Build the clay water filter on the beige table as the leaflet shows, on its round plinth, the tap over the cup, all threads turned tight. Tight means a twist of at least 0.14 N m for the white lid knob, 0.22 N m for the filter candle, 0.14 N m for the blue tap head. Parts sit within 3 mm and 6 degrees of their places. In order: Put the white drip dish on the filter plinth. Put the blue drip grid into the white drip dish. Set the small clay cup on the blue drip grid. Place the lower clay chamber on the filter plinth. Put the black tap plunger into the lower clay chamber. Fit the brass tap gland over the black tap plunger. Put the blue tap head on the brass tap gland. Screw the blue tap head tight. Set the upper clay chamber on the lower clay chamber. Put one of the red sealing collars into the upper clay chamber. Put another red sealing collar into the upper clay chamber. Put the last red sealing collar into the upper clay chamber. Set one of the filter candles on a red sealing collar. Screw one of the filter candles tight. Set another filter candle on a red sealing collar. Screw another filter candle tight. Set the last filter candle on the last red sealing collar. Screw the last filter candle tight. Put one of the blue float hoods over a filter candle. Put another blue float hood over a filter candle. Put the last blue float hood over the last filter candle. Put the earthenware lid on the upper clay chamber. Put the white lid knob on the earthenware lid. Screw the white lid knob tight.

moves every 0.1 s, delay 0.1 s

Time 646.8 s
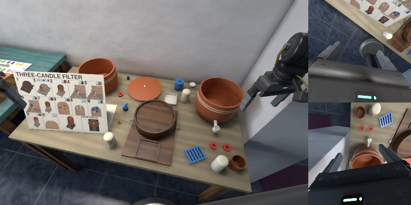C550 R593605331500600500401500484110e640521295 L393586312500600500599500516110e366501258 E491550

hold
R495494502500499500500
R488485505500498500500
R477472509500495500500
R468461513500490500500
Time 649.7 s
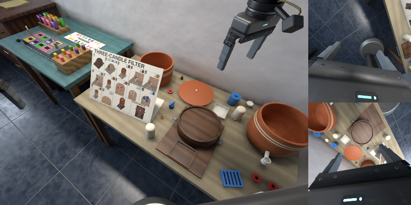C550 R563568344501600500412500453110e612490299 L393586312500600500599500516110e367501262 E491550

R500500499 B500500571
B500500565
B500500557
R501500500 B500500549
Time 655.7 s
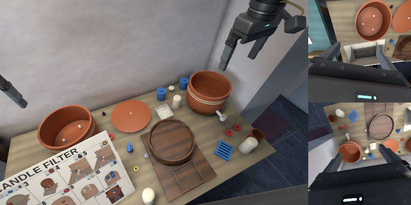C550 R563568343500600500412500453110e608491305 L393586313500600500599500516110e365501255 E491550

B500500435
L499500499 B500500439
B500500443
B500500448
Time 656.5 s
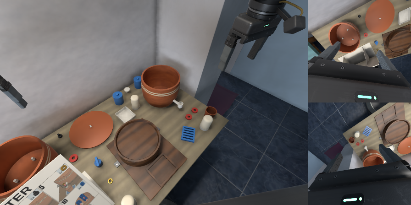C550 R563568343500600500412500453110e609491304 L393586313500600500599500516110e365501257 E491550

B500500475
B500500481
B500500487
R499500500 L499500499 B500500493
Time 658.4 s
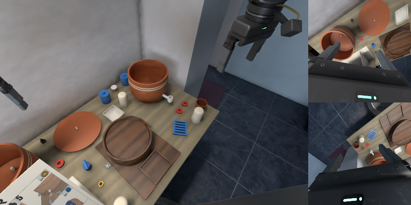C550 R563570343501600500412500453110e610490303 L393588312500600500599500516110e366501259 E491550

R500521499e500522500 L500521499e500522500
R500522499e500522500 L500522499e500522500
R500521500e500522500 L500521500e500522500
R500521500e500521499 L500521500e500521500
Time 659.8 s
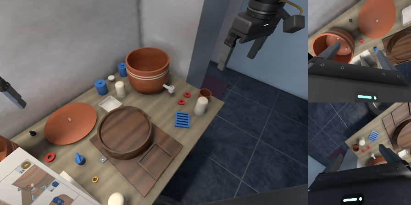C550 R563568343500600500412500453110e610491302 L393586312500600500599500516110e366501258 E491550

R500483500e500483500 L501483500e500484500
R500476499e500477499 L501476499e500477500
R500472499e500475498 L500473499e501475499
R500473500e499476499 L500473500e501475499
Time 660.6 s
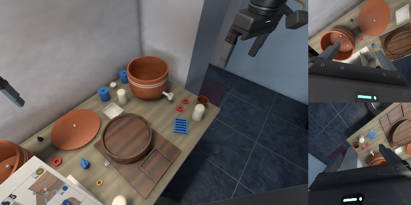C550 R563566343500600500412500453110e609490302 L393584312500600500599500516110e366500258 E491550

R500479500e500478501 L500479500e500478500
R500482500e501480502 L500482500e499480501
R500490500e502487502 L500490500e498487502
R500497500
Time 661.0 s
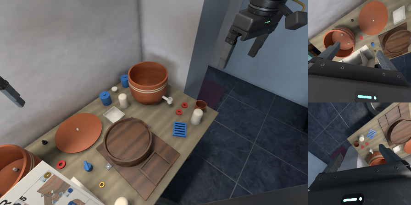C550 R563566343500600500412500453110e609490302 L393584313500600500599500516110e366500258 E491550

hold
hold
hold
hold
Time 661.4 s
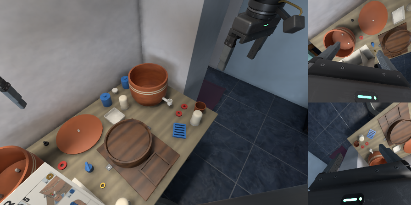C550 R563568343500600500412500453110e610491302 L393586312500600500599500516110e366501258 E491550

B500500493
B500500477
R501500500 B500500459
L503499501 B500500448
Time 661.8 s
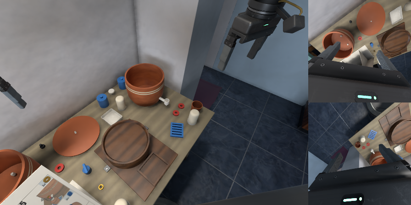C550 R563567343501600500412501453110e609491304 L393586313500600500599500516110e366501256 E491550

R504501499 B500500449
R502500499 B500500458
B500500476
B504500493
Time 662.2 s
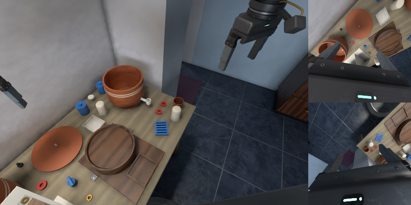C550 R563568343500600500412500453110e608491303 L393585313500600500599500516110e365501257 E491550

R496499500 L496501498 B516500501
R497500502 B529500502
B533500501
B525500500
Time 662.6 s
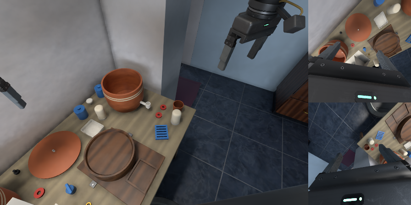C550 R563567343500600501412501453110e610491302 L393586313500600501599500516110e366501258 E491550

hold
L501496493
hold
hold
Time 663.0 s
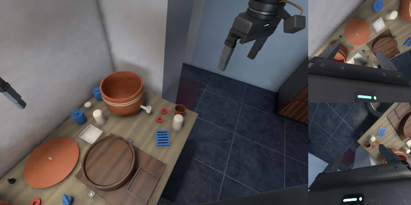C551 R563568343501600500412500453110e610490301 L393586312500600500599500516110e366501257 E491550

hold
hold
hold
hold
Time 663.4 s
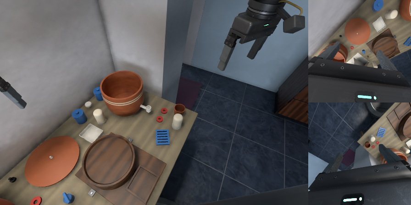C551 R563568343500600499412500453110e610491301 L393586312500600500599500516110e366501257 E491550

hold
hold
hold
E504501
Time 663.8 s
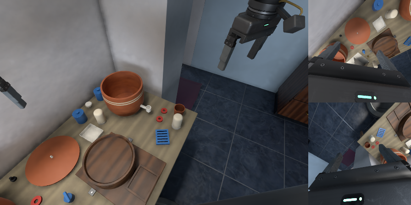C550 R563567343500600500412500453110e610491303 L393586313500600500599500516110e366501259 E491550

E524505
E555511
E587518
E605522
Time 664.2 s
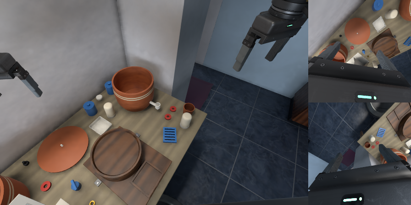C552 R577567335500600500406500465110e618490288 L405585327500600500600500503110e371500277 E499552

E604521
E583517
hold
hold
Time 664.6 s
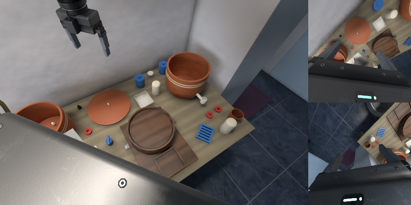C557 R613565297500600500400500506110e632488237 L452584359500600500593500462110e401499327 E523557

hold
hold
hold
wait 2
B500500502
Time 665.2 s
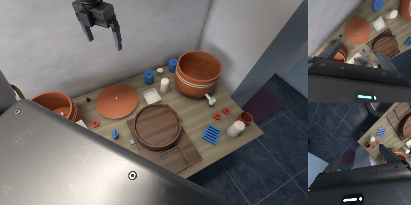C558 R616565291500600500401500511110e632488231 L458583362500600500591500458110e406499332 E526557

B500500513
B500500532
R498499501 L498500500 B500500549
R497499502 B500500557
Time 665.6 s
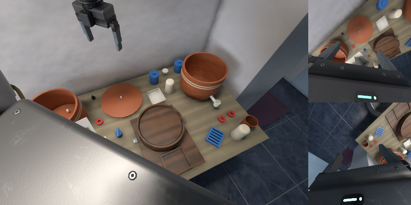C557 R616565291500600500401500511110e631488229 L458583362500600500591500458110e407499334 E526557

L497501500 B500500558
B500500551
L501499499 B500500537
B500500519
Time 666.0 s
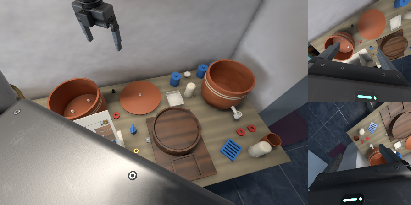C558 R616565292501600500401501511110e633488229 L458584361500600500591500458110e408499333 E526557

L502499500 B494500505
R501500498 L503500500 B481500499
L501499498 B466500499
B454500499
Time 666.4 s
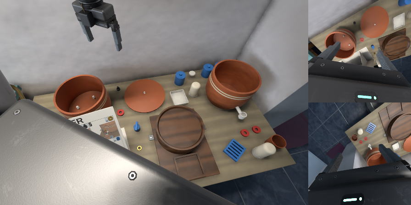C558 R616566291500600499401500511110e632488231 L458584361500600499591500458110e405498332 E526557

B448500500
B449500500
R501501502 B456500500
B470500500
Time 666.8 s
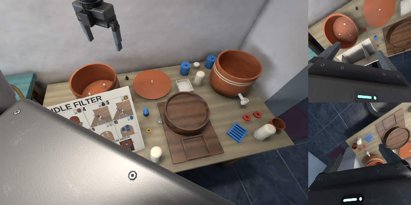C557 R616565291501600500401501511110e634488235 L459583362500600500591500458110e408499336 E526557

B485500500
B497500492
B501500475
R502501501 B501500457
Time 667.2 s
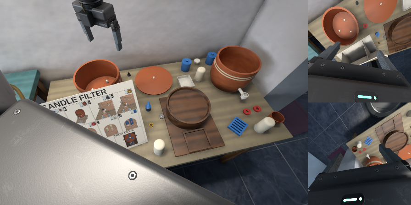C558 R616565291501600500401501511110e632488232 L459583362500600500591500458110e405499331 E526557

L503498498 B500500446
R502499495 B500500444
B500500451
B500500467
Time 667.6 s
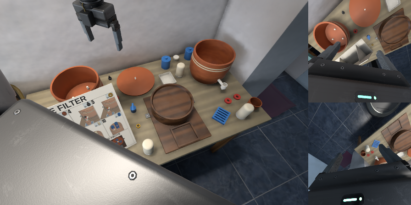C557 R616565291500600500401500511110e631488234 L459583362500600500591500458110e404498331 E526557

R498500503 B500500485
R497499503 L496501501
hold
hold
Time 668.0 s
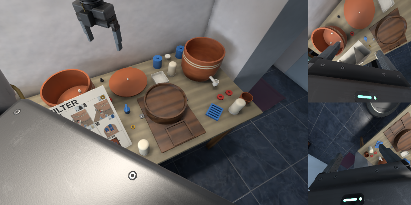C558 R616565291500600500401500511110e632488231 L458583362500600500591500458110e406498332 E526557

R501501499
hold
hold
hold
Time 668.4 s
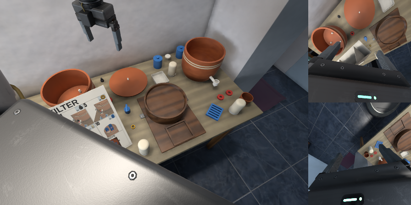C557 R616565291500600500401500511110e632488231 L458583362500600500591500458110e406498332 E526557

hold
R500504500e500504500 L500504500e500504500
R500512500e500512500 L500511500e500512500
R500520500e500520500 L500520500e500520500
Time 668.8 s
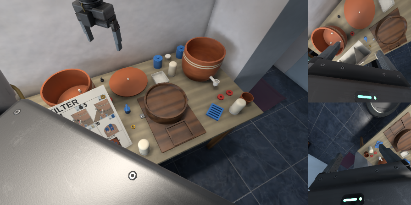C557 R616565291500600500401500511110e632488231 L458583362500600500591500458110e406498332 E526557

R500526500e501525500 L500526500e500524501
R500529500e502527501 L500530500e500526502
R500528500e502526501 L500528500e500525502
R500524500e500523500 L500523500e500523500
